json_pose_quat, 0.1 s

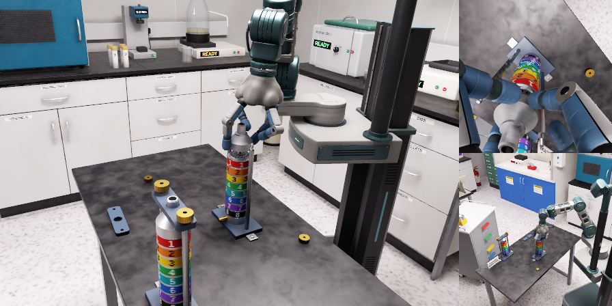R 377 376 227, 7 3 -100, -40 92 0, 47, tips 0 -33 128, 0 0 151, 0 33 127, -72 0 159. Base. Camera 539 1201 573, -11 -90 -42, -99 11 4
{"arm": {"position": [0.377, 0.376, 0.227], "rotation": [0.038, -0.205, 0.978, 0.005], "gripper": 0.047, "thumb": [0.000, -0.033, 0.128], "index": [0.000, 0.000, 0.151], "middle": [0.000, 0.033, 0.127], "ring": [-0.072, 0.000, 0.159]}, "base": [0.000, 0.000, 0.000]}

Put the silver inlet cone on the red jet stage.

{"arm": {"position": [0.378, 0.375, 0.223], "rotation": [0.039, -0.205, 0.978, 0.006], "index": [-0.006, 0.000, 0.147], "ring": [-0.064, 0.000, 0.159]}}
